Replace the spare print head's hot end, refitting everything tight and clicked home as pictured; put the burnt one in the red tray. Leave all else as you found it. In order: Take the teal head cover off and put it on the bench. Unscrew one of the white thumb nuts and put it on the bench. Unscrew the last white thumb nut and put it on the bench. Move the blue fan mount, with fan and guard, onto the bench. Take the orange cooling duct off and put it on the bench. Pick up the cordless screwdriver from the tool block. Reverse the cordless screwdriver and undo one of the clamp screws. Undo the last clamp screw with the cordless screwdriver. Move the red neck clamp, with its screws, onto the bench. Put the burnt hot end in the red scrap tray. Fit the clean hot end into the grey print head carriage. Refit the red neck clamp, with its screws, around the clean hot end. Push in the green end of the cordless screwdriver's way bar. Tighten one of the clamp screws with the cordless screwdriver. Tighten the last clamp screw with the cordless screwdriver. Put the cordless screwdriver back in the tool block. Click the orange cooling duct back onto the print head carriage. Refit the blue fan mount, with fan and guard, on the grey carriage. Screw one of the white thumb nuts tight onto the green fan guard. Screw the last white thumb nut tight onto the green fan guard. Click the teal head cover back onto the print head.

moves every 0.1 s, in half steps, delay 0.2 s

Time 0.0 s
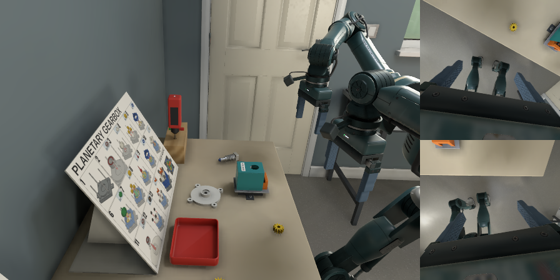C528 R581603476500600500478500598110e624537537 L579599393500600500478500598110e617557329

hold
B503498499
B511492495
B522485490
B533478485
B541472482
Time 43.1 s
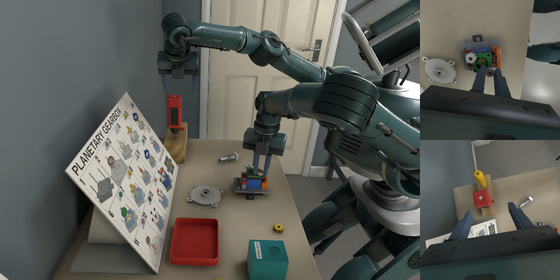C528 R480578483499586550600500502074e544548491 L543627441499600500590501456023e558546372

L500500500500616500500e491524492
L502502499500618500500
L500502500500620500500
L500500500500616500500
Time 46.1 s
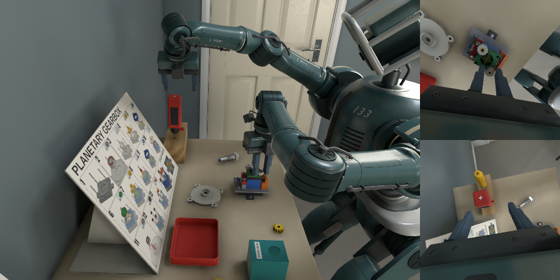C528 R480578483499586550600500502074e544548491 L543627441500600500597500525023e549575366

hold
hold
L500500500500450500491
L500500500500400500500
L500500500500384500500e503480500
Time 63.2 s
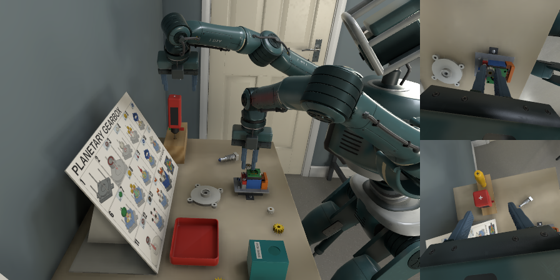C528 R480578483499586550600500502074e544548491 L535627449500600501599500488018e556545382

hold
L500496500
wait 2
L500496500500550500510
L500496500500598500505
L500498500500614500500
L500502500500618500500
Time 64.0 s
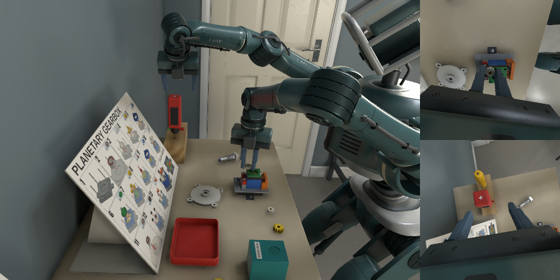C528 R480578483499586550600500502074e544548491 L535627449500600501593500463025e555546381

L500502500500620500500
L500502500498618501500e491524495
L500500500498616501500
L501500502499618498500
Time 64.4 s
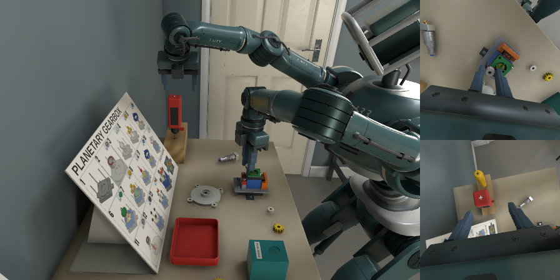C528 R480578483499586550600500502074e544548491 L535627449500600501529500404023e552554378

L500502500499618498500
L500502500500618500500
L500500500500618500500
L500500500500618500500e496516495
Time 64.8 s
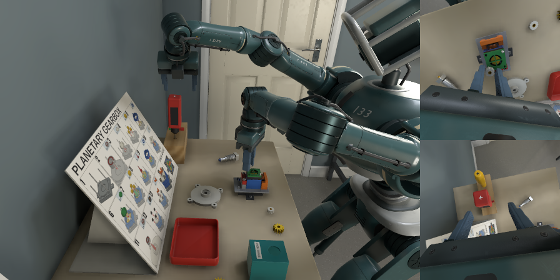C528 R480578483499586550600500502074e544548491 L535627449500600500444500417023e550559377

L500500500502618499500
L502500499500616500500
L500500500500616500500
L500500500499618498500
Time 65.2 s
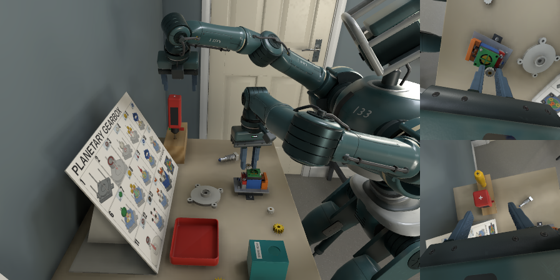C528 R480578483499586550600500502074e544549491 L535627449500600500400500493023e549564375

L500500500499616498500
L500500500500618500500e497512500
L500500500500618500500
L500502500500618500500
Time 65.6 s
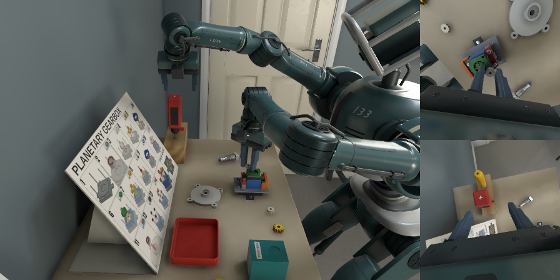C528 R480578483499586550600500502074e544549491 L535627449500600500432500573023e548568375

L500502500500618500500
L500500500499618498500
L500500500499618498500
L501500502500616500500e498506501
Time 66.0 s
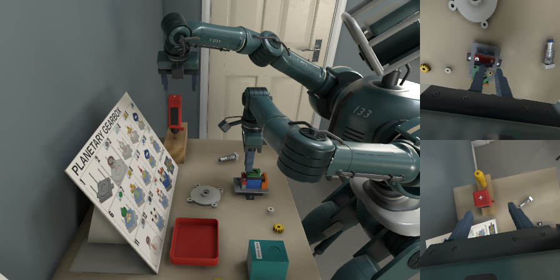C528 R480578483499586550600500502074e544549491 L535627449500600500515500599023e547572374

L500500500500618500500
L500500500500610500500
L500500500500568500500
L500500500500524500500
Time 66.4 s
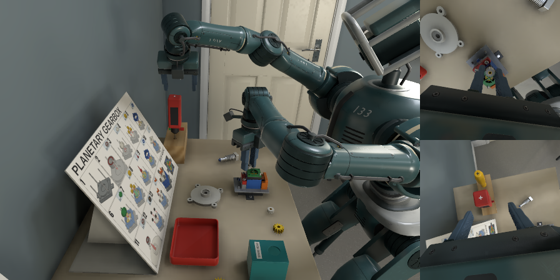C528 R480578483499586550600500502074e544548491 L535627449500600500586500551023e547574374

hold
L500500500
hold
hold
hold
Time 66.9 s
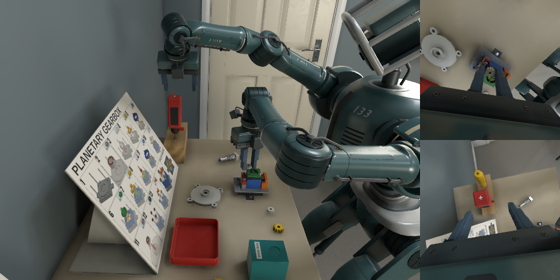C528 R480578483499586550600500502074e544548491 L535627449500600500594500533023e547575374

L500502500
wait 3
L500500500500450500491
L500500500500402500500
L500500500500386500500
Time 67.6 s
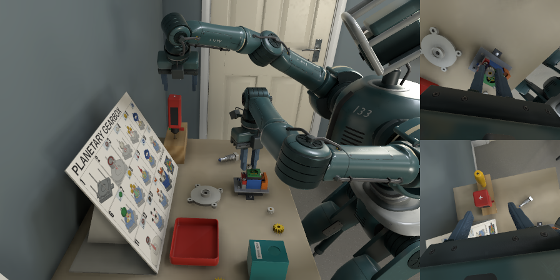C528 R480578483499586550600500502074e544548491 L535627449500600500594500533023e547575374

L500498500500384500500e503482500
L500498500500382500500
L500498500500382500494
L500498500500382500500
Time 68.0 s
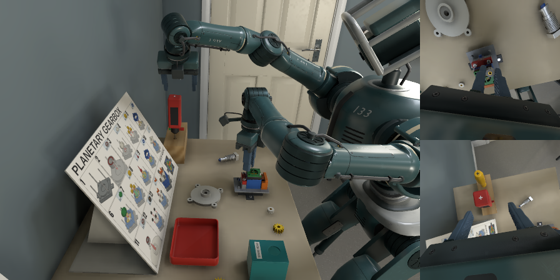C528 R480578483499586550600500502074e544548491 L535627449500600500541500591018e547573375

L499498498500382500500
L499498498498382501500e504478502
L499498498498382501500
L499498498498382501500
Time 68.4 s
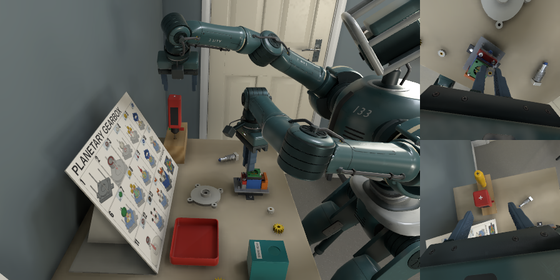C528 R480578483499586550600500502074e544548491 L535627449500600500455500589018e547570375

L499498498498380501500
L499498498498382501500e506478500
L500498497498384501500
L500498497498384501500
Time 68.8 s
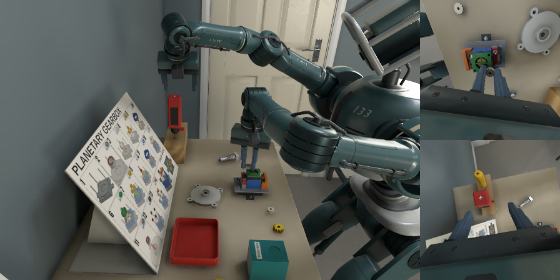C528 R480578483499586550600500502074e544548491 L535627449500600500402500519018e548566375

L500498497498382501500e507474505
L500498497498384501500
L500498497498384501500
L500498497498382501500
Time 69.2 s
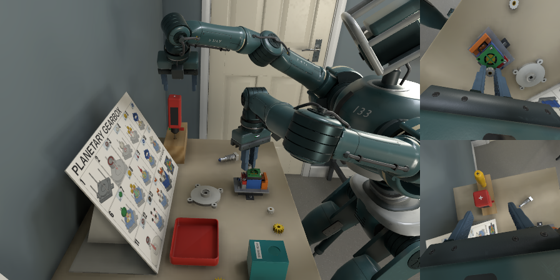C528 R480578483499586550600500502074e544548491 L535627449500600500423501436018e549562376

L502498499498382501500e511468509
L502498499498382501500
L502498499498382501500
L502498499500382500500
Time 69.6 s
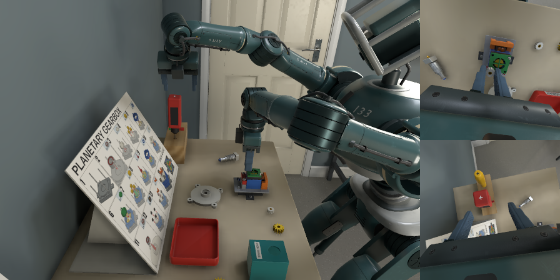C528 R480578483499586550600500502074e544548491 L535627449500600501502501400018e551556377

L502498499500382500500
L500498500500384500500e516464516
L500498500500390500500
L500498500500430500500
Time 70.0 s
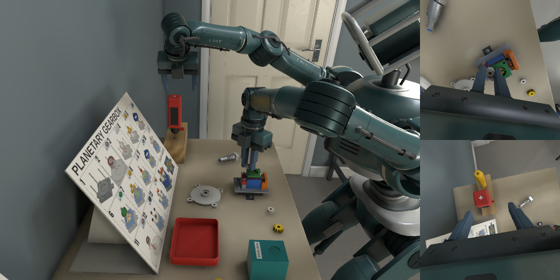C528 R480578483499586550600500502074e544548491 L535627449500600500579500439018e553550379

hold
hold
hold
hold
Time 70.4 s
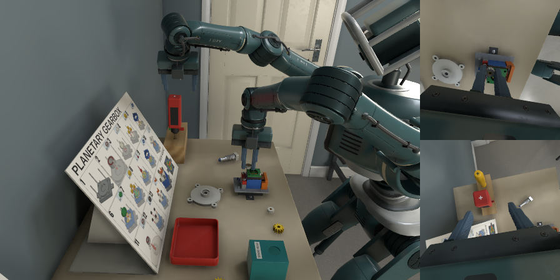C528 R480578483499586550600500502074e544548491 L535627449500600500599500487018e556546382

hold
L499496498
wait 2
L500496500500548500510
L500496500500598500505
L500498500499618498500
L500502500499618498500
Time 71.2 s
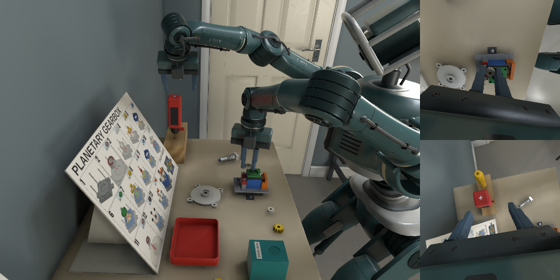C528 R480578483499586550600500502074e544548491 L535627449500600501593500463024e555547381

L500502500500618500500
L500500500500618500500
L502500499500618500500
L500500500500616500500
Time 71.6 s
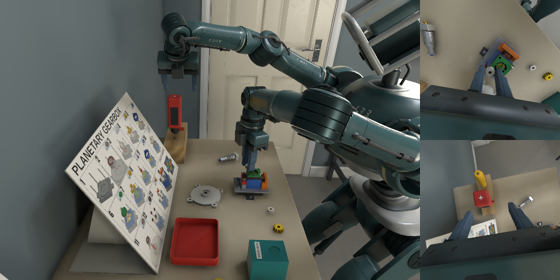C528 R480578483499586550600500502074e544548491 L535627449500600500528500404023e552554378

L500502500500618500500e493520495
L500502500500618500500
L501500502500616500500
L500500500500618500500
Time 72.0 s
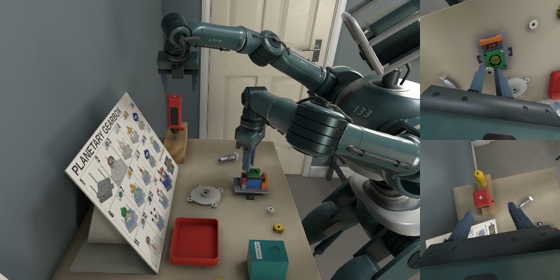C528 R480578483499586550600500502074e544548491 L535627449500600500443500418023e550559376

L500500500499618498500
L500500500500616500500
L500500500500618500500
L500500500500618500500e497514497
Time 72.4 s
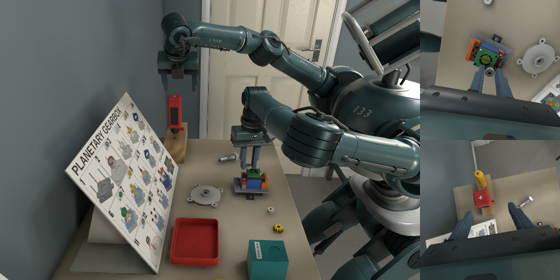C528 R480578483499586550600500502074e544548491 L535627449500600500400500493023e549564375

L500500500499618498500
L500500500499618498500
L500502500500616500500
L500500500502616499500
